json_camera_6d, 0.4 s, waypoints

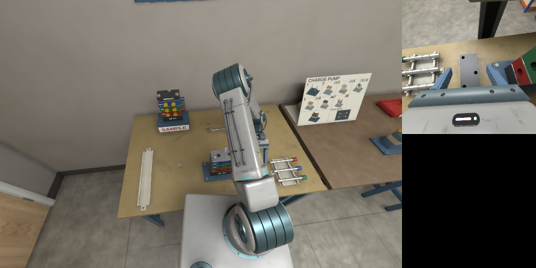R 282 141 797, 6 99 15, -100 7 -5, 82. Base. Camera 808, 0 -59 -80
{"arm": {"position": [0.282, 0.141, 0.797], "rotation": [0.058, 0.151, -0.987, -0.996, 0.069, -0.048], "gripper": 0.082}, "base": [0.000, 0.000, 0.000]}

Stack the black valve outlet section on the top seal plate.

{"arm": {"position": [0.283, 0.179, 0.848], "rotation": [0.058, 0.138, -0.989, -0.997, 0.068, -0.049], "gripper": 0.082}, "base": [0.000, 0.000, 0.000]}
